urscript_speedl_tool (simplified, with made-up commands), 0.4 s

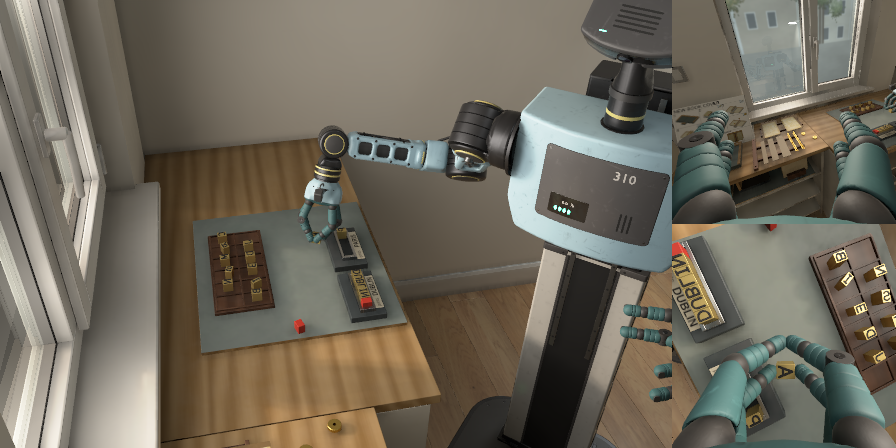R -47 942 1278, -18 93 -33, -97 -12 20, 0, tips 19 -4 131, 19 9 131, -19 19 131, -19 -16 131. L 409 662 640, -99 7 8, 9 15 99, 112, tips 19 66 131, 19 -66 131, -19 -66 131, -19 66 131. Base. Camera 1039, 0 58 81, 100 0 0

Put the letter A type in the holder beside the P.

right: speedl(in_tool([-0.097, -0.112, -0.021, 0.23, 0.18, -0.62]), a=5)
right: rq_move(255)
right: set_thumb([0.000, 0.000, 0.000])
right: set_index([0.000, 0.000, 0.000])
right: set_middle([0.000, 0.000, 0.000])
right: set_ring([0.000, 0.000, 0.000])
left: speedl(in_tool([0.001, 0.001, -0.001, 0.00, 0.00, 0.00]), a=5)
left: rq_move(0)
left: set_thumb([0.000, 0.000, 0.000])
left: set_index([0.000, 0.000, 0.000])
left: set_middle([0.000, 0.000, 0.000])
left: set_ring([0.000, 0.000, 0.000])
set_base([0.000, 0.000, 0.000])
